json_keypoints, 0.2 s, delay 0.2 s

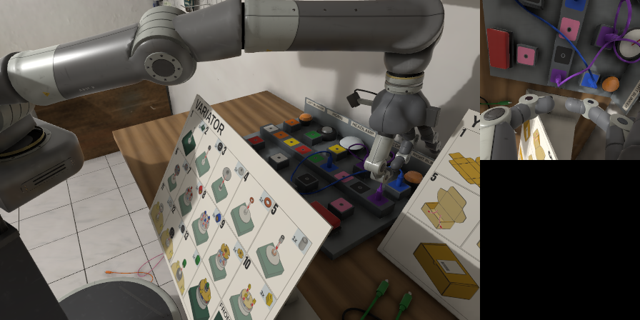R 425 -704 979, 0 -9 -100, 96 -28 2, 15, tips 0 -21 158, 30 124 157, 0 18 160, -30 123 159. Base. Camera -184 -755 1384, 69 47 -56, 54 -84 -4
{"arm": {"points": [425.2, -693.3, 1098.1, 407.8, -699.0, 978.2, 441.8, -709.0, 979.0], "thumb": [0.0, -20.5, 157.8], "index": [30.3, 124.2, 156.7], "middle": [0.0, 18.2, 159.9], "ring": [-30.3, 123.0, 158.6]}, "base": [0.0, 0.0, 0.000]}

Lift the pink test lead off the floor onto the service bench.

{"arm": {"points": [426.7, -689.4, 1124.2, 409.2, -695.2, 1004.3, 442.9, -705.1, 1005.0], "thumb": [0.0, -20.7, 158.4], "index": [30.3, 124.4, 156.6], "middle": [0.0, 17.9, 160.0], "ring": [-30.3, 125.2, 156.4]}}
